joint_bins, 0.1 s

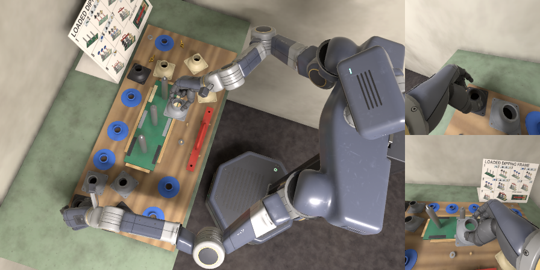R joints 31 58 -74 112 26 -86 94, 508 -25 228, 17 47 -87, 94 -35 0, 19, tips 15 22 124, 15 68 126, 7 44 66, -10 41 58, -21 40 52. L joints 43 62 -64 42 51 -38 46, 724 397 95, 32 -39 -86, -76 -65 0, 35, tips 15 -13 124, 15 -81 126, 6 -44 74, -10 -40 66, -21 -39 60. Torso joints 674. Base. Camera 378 457 1343, 1 -34 -94, -95 -30 10

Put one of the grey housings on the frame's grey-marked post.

119 137 136 112 135 131 124 11 128 128 128 128 128 128 128 128 128 128 128 128 128 128 128 128 128 128 128 128 128 128 92 128 128 128 128 128 128 128 128 128 128 128 128 128 128 128 128 128 128 128
